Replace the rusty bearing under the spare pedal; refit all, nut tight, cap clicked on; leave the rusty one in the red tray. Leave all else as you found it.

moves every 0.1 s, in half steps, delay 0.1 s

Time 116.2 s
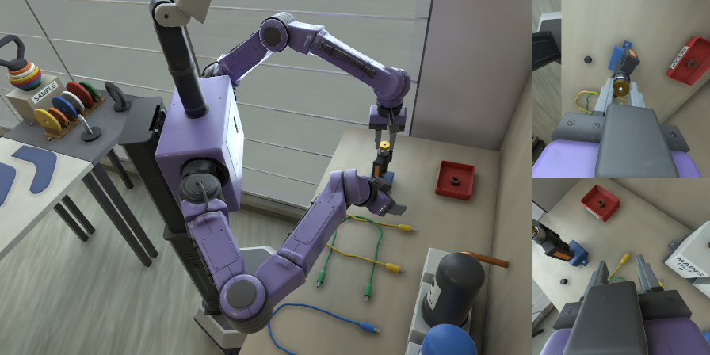C546 R556706410564571530543500409052e465673331 L559703461500600500596500472028e491625504

L500500500500606500500e517512533
L500500500500630500500
L500500500500638500500
L500500500500640500500
L500500500500642500500e523526541
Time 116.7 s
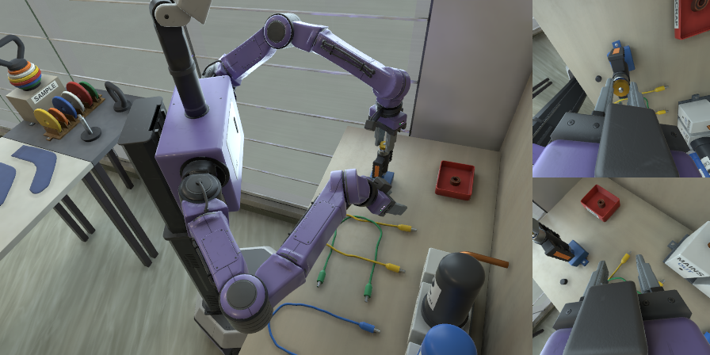C546 R556706410564571530543500410052e465673331 L559703461500600500542500409028e494628511

L500500500499642502500
L500500500499642502500
L500500500500642500500
L500500500500642500500e521534531
L500500500500642500500
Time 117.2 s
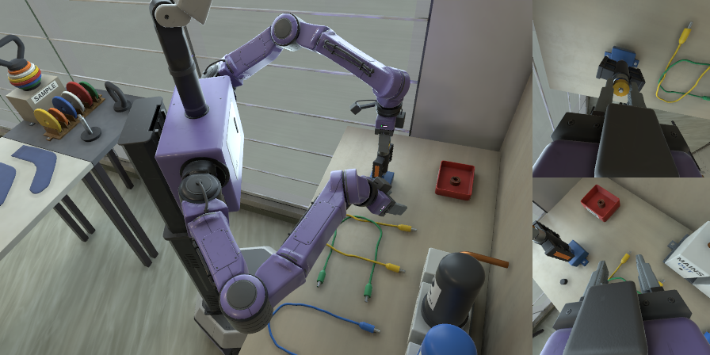C546 R556706410564571530543500409052e465673331 L559704461500600500445500416028e499633518

L500500500500640500500
L500500500500640500500e519536524
L500500500500640500500
L498500499500642500500
L498500499500642500500e516540519
